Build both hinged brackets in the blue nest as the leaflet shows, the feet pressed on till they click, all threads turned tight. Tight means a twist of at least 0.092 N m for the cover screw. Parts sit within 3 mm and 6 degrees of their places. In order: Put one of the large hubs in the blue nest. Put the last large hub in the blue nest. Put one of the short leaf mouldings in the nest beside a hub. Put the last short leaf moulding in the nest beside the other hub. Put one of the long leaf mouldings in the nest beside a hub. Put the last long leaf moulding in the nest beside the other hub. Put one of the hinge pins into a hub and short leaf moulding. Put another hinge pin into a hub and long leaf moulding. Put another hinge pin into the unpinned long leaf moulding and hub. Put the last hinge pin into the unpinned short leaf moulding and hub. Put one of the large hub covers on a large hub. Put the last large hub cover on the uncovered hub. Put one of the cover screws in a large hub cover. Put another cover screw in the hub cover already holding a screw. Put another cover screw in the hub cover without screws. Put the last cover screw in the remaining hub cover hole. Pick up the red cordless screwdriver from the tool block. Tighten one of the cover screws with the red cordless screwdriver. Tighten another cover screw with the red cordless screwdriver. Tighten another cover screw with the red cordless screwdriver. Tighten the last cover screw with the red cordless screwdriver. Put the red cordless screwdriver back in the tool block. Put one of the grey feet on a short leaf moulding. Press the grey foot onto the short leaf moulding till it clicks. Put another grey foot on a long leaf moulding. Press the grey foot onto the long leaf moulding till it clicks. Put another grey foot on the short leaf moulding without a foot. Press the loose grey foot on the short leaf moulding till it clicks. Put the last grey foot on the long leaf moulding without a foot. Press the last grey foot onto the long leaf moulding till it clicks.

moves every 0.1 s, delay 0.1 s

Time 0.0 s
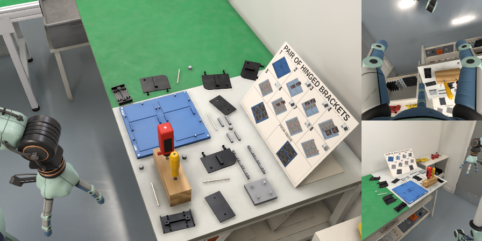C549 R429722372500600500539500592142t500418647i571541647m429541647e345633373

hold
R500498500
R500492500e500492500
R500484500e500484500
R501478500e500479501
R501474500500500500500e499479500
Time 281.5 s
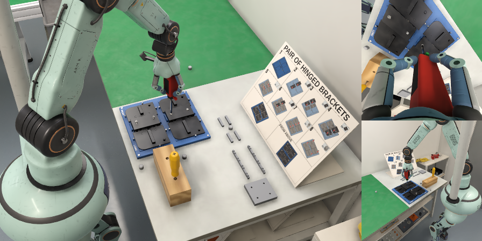C549 R489746500503600502585497552034t500482644i523514645m471510645e450619451

R499499501500518500500i465491480
R499498501499514500500
hold
R500496500i463493479
R500494499
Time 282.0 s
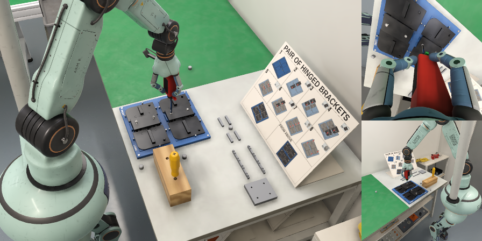C549 R489746500503600501594497535035t500482644i524512645m472512646e450619452

Rt500503499
hold
hold
R500498500
hold
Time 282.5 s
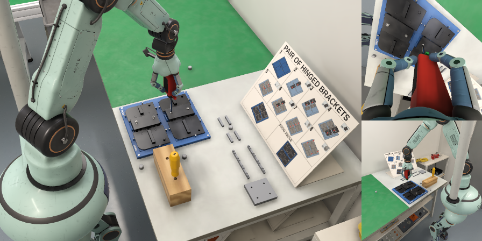C549 R489744500503600501593497535035t500482644i524512645m472512646e450619451

R500498500500501499500
hold
hold
R500500500
R500501500
R500502499
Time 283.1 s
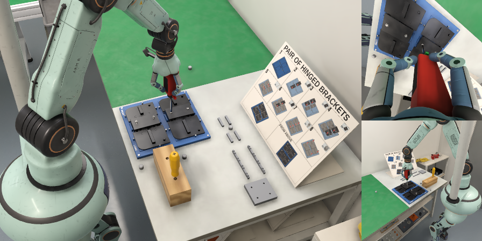C549 R489745500503600502594496535035t500482644i524512645m472512646e450619451

R500502499500498500500
R501501499500486500500
R501500498499476500500
R500500498499482500500
hold
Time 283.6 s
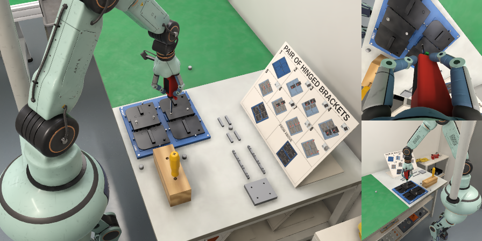C549 R489745500503600502584497555034t500482644i524512645m472512646e450619451

R500499500500499499500
Rt500502499
hold
R500499500500502500500
R500499501500512500500
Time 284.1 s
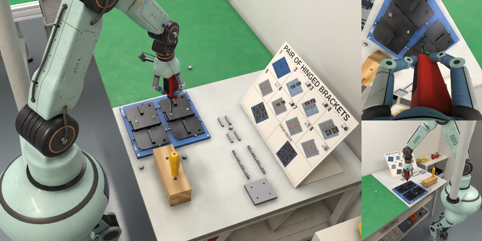C549 R489746500503600502582496557035t500482644i524512645m472512646e450619451

R500499501500521500500
R499498501500516500500
R499498500500506500500
R500496500
R500494500
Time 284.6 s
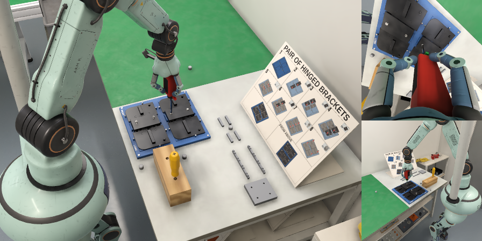C549 R488745500503600501593497538035t500481644i524512645m472512646e450619451

hold
hold
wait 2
Ri463492479
hold
hold
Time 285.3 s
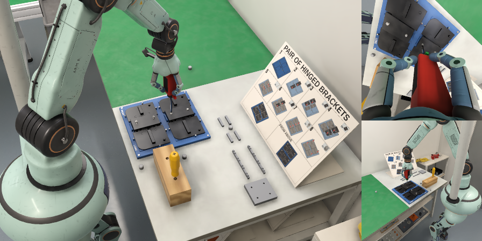C549 R488744500503600501593497538035t500481644i524512645m472512645e449619451

R500491499
R498483498500499500500
R486481494500494499500
R472485490499488499500
R465491488499483499500
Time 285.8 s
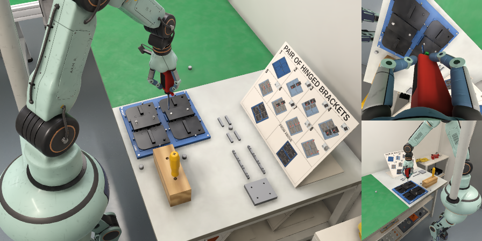C549 R485738499504600502590496543035t500481644i524512645m472512645e446616448

R466499487499482499500
R477504491499489500500m541493478
R488506495
R496504499
R499501500
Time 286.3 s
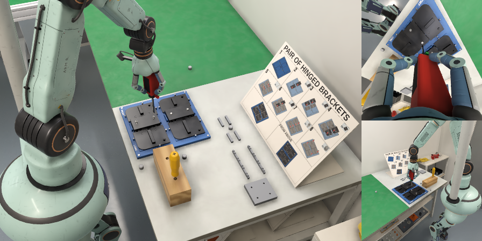C549 R472739494504600501580496560035t500481644i524512645m472512645e439611443

hold
hold
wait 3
R499505500501499500500
R498509500502499499500
R499509500502500499500t499502499
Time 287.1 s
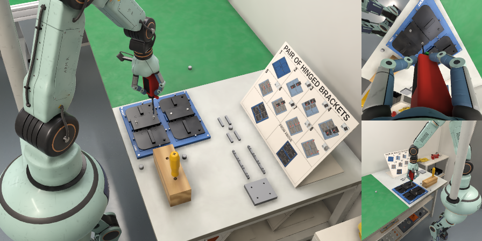C549 R472741494504600502579496561035t500481644i524512645m472512645e440612444

R499506500t499502499
R500505500
R500503500
R500503500t499502499
R500504500t499502499
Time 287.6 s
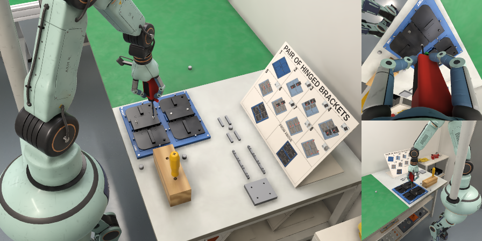C549 R472744494505600503580494560034t500481644i524512645m472511645e441613445

R500504500t499502499
R500505500t499502499
Rt499502499
R500505500
hold
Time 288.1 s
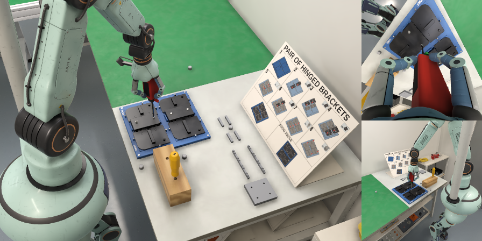C549 R472744494505600503579494560034t500481644i524512645m473511645e441613446

R500505500
R500506500
hold
R500506500
hold
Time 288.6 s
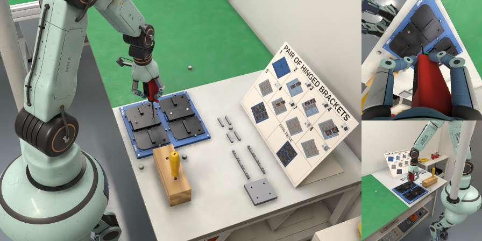C549 R472745494505600503579494560034t500481644i524512645m473511645e441613446

R499506499
Rt499502500i463492479
R500506500t499502500m541494479
R500506500t499502499
R500506500t499503499
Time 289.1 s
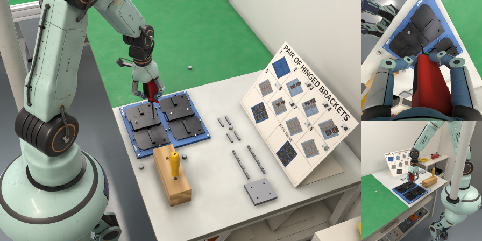C549 R472745494505600504579494560034t500481644i525512645m473511645e441613446

R500506500t499502499
R500506500t499502499
R500506500t499502499
R500506499t499502499
Rt499502500
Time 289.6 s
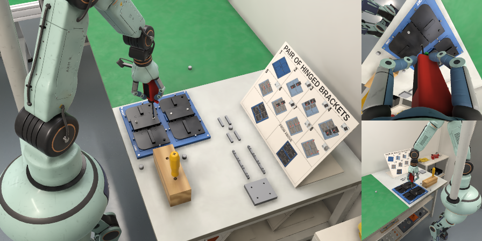C549 R472746494505600503580494560034t500481644i525512645m473511645e441614447

Rt499502500
Rt499503499
Rt499503499
Rt499503499
Rt499503499i461496479m538490479
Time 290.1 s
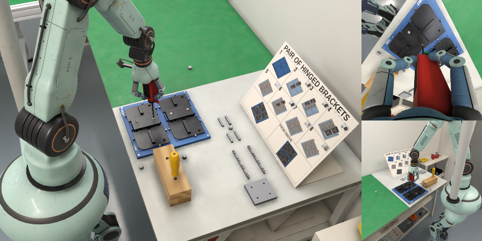C549 R472746494505600504579494561035t500481644i527508645m475516645e442614447

Rt499503499m537487479
Rt499503499i460499479
R499504501t499504499i459500479m535481479
Rm534478479
Rt499505498i459501480m534477479
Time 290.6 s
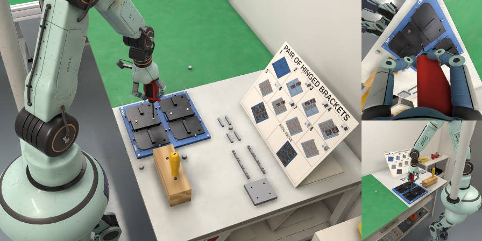C549 R472746494506600503578493562036t500481644i527505644m477522645e441614447

Ri459502480m533477479
Rm533476479
hold
Rt500506498m532475479
Ri460503481
Rt500506497m532474479
hold
Rt500507496i460504481m531473478
hold
R499501500500502502500i460505482m531472478
R499498500500499502500t500508497m530471478
R499498499500489501500
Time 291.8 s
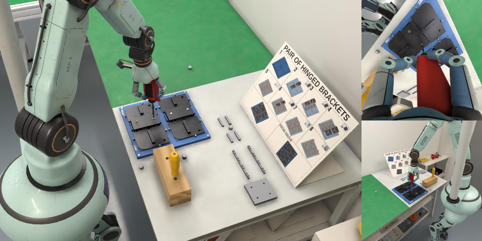C549 R472746494506600503577494564036t500481644i527506644m476520646e441614447

R500498498500478501500i461505482m530471478
R501499497499471501500t500509496
R502499497499471501500
R501500498500482501500i465500482m536481478
R500500499500494500500i466496482
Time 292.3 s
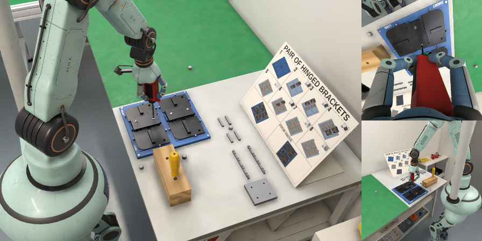C549 R472746494503600505542494591034t500482644i522513645m470508645e442613446

R500499499t500507497m538485478
Ri467494482m538486478
R500499499499500500500
R500499498499497500500i467493482m539487478
R501499498499494499500
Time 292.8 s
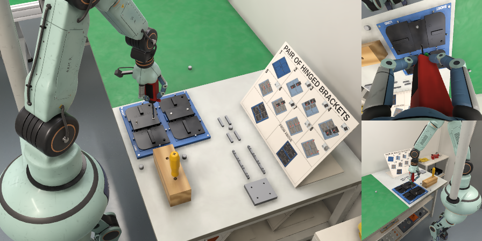C549 R472746493503600505538494592034t500482644i522514645m470508645e442613445

Rt499506497m539488478
R500499499499499500500i466491481m539489478
Rt499505498
Rt499505498i466490481m540490478
R500499500499499500500t499505498m540491478
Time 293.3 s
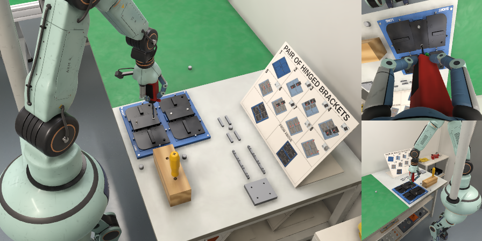C549 R472746493503600505534494594034t500482644i522514645m470508645e442613445

R500500500499495500500t499505498i467489481
R501500499499492499500t499505498m541492478
R501499499500494499500t499505498
Rt499505498m541493478
Rt499505497i466488480
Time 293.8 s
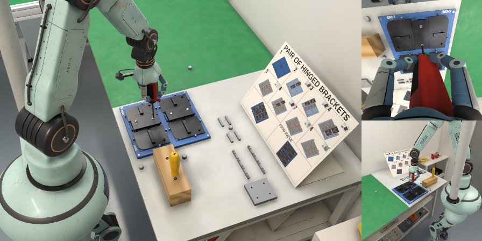C549 R473746493503600505526494597034t500482644i522514645m471508645e442613445

Rt499505497m542494477
R500499500499501500500t499505497
R500499500499506500500t499505498i467488480m542495477
R499499500500511500500t499505498
R499498500500508500500t499505498i467488481m542495477
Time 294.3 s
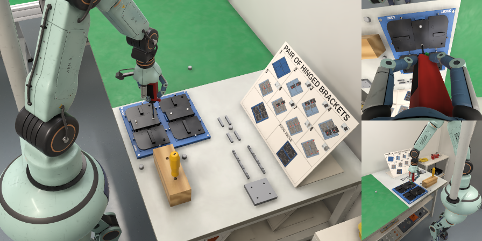C549 R473746493503600505529495596034t500482644i523513645m471509645e442613446

Rt499505498i466489480m542495477
R500496500t499505498
R500495500t499505498i466490481
Rt499505498m542494477
Rt499505498i465491481
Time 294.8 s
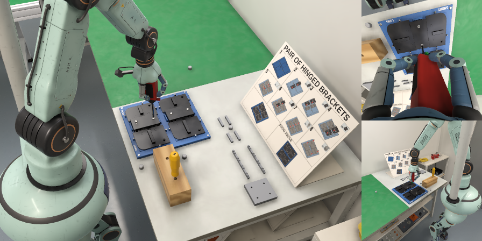C549 R472744493503600505536495593034t500481644i525511645m473511645e442613445

R500499500t499505498
Rt499504498
Rt499504498i464492480m541493477
Rt499504498
Rt499504498
Rt499504498i464493480
R500497500t499504498
R500491500t499504499i463493480
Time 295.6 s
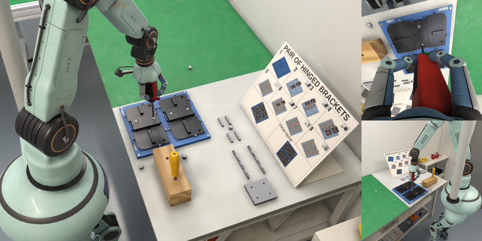C549 R473744493503600504536495593034t500481644i525511645m473512645e441613445

R499484499500499500500t499504499
R495483498500491500500t499503499
R492486497499481500500t499503498
R492491497499471500500t499503498
R493496497499464500500t499503498
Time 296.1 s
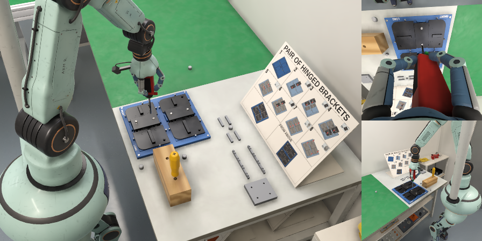C549 R470737492502600504510496599034t500481644i525511645m473512645e437610440

R493498497499461501500t499503499i463494480
R492498496499461501500t499503499
R491499496500462501500t499503499
R491499497500461501500t499504499
R492499497500461501500t499504499
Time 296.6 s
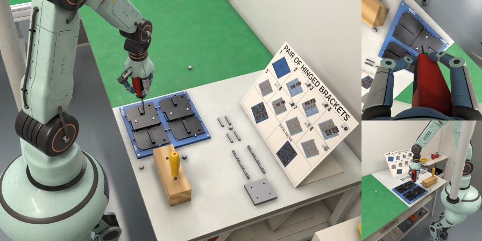C549 R466737490498600503447496585034t500481644i525511645m473512645e436609439

R493500497501462501500t499503499
R495500498501465502500t499503498
R496500498501471501500t499503498
R495504498501482501500t499503498
R494507497t499503499
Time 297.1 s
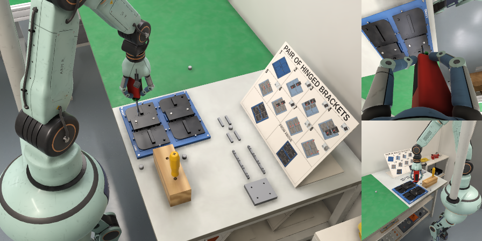C549 R463737489495600502408494538034t500481644i525511645m473512645e436609438

R496504498t499503499
Rt499503499
R500499500t499503499
Rt499503499
Rt499503499
Rt499503499
Rt499503499
Rt499503499
Rt499503498
Rt499503498
R499500500t499503499
R498503500500499499500t499503499
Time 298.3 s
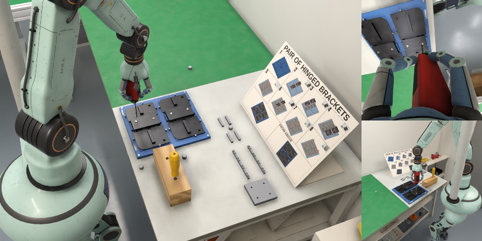C549 R461739489494600502407494536034t500481644i525511645m473512645e436609439

R497507501t499503499
R497507501499500499500t499503499
R498506500t499503499
R499504500t499503499
R500504500t499503499
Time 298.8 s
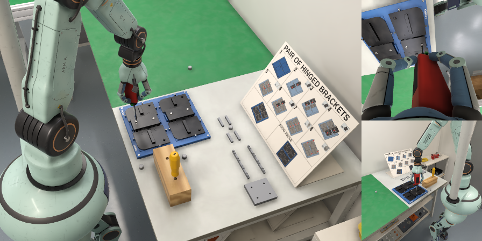C549 R460743489496600501407496536034t500481644i525511645m473512645e437611442

R500503500t499503499
R500503500t499503499
R500504500t499503499
R500505500t499503499m540494478
Rt499503499i463493480
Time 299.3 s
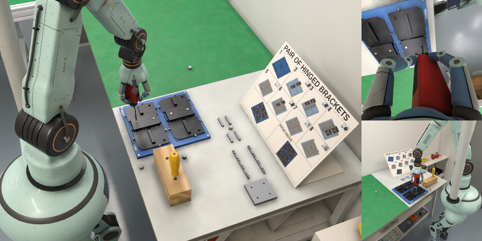C549 R460744489496600501407495536034t500481644i525511645m473511645e438611443

R500506500t499503499
Rt499503499
R500506499t499503499
R500507499t499503499
Rt499503499
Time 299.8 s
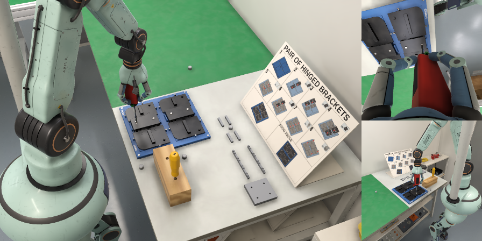C549 R460744489496600502407495536034t500481644i525511645m473512645e438611443

R500507500t500517490i468486482m533485482
hold
R500507500
Rt500515491m534486482
hold
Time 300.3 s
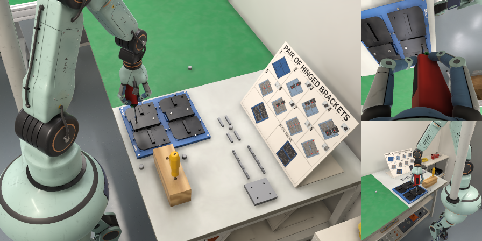C549 R460745489495600502407495536033t500483643i525510645m473510645e438611443

R500507499m534487482
hold
R500507499
hold
R500507500
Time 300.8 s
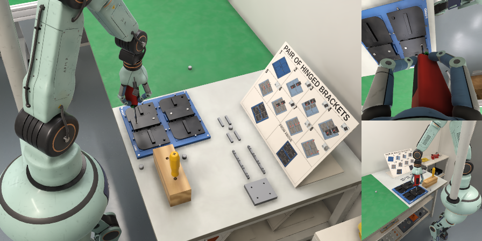C549 R460746489495600502407495536033t500482643i525510645m473510645e439612444

hold
hold
R500506500
hold
R500505499
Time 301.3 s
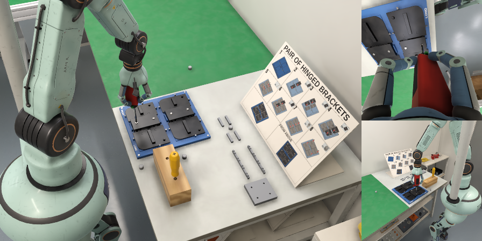C549 R460746489495600502407495535033t500482643i527508645m474512645e439612444

Rm532483482
Ri465492483m530481482
hold
Ri464495483m528477482
hold
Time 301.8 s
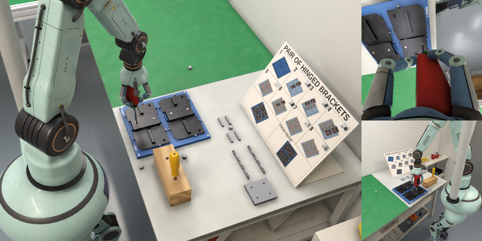C549 R460746490495600503406495533034t500482643i528505644m476515645e439612444

Ri463496483m527476482
hold
Ri462497483m527475482
hold
Ri462498482m527474481
hold
Ri461498482m526473481
hold
Ri461500483m526472481
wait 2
R500502498499502500500i461501482m526471480
R500499499499499500500
R500499500498489500500
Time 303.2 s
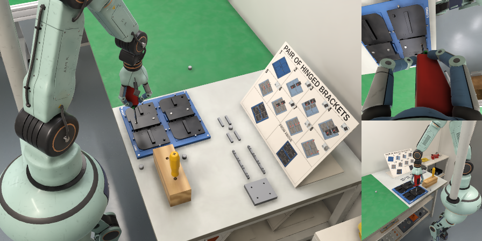C549 R460746489495600503405494531034t500482643i527506645m475513645e439612444

R501499501498478500500
R502499502499472500500
R502499503500472500500
R501500503500483499500t501516491i467493482m531481481
R501500502500495499500t501515492i469489483m533485482
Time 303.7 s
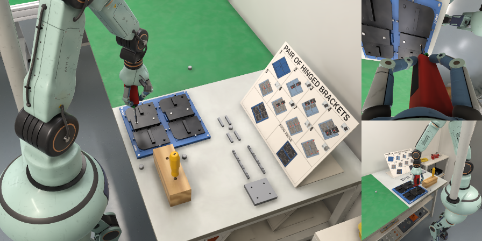C549 R460746490494600498401494487033t500483643i521515645m469503644e439613446

Rt501515492i470487483m534487482
Ri471486483m534488482
R500499502501500499500
R500499502501495499500i472484483m535489482
R500499502501491500500
